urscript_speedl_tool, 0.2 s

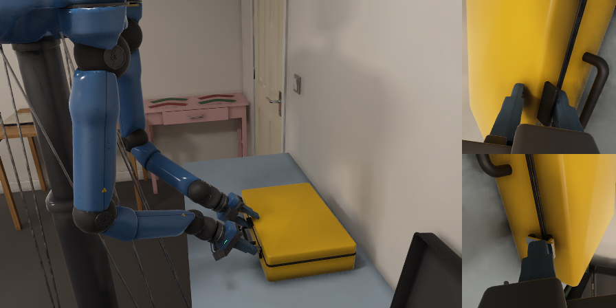R 41 754 960, 80 58 12, 57 -81 9, 0. L 47 736 1102, 78 61 13, -61 79 -10, 35. Base. Camera 831, -1 40 92, 100 4 0

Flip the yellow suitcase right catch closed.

speedl(in_tool([-0.001, 0.005, 0.007, 0.00, 0.00, 0.00]), a=5) # right
rq_move(254) # right
speedl(in_tool([0.000, 0.000, 0.000, 0.00, 0.00, 0.00]), a=5) # left
rq_move(201) # left
set_base([0.000, 0.000, 0.00])
